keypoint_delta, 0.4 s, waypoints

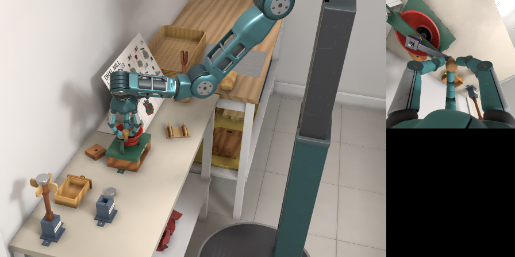R -196 1036 1421, 1 100 -1, 3 -1 -100, 27, tips 0 -21 152, 19 11 152, -19 11 152. Base. Camera 1229, 2 58 81, 100 -4 0

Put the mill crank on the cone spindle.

R551500518494499497503500506i500500500m501500500 B500500500
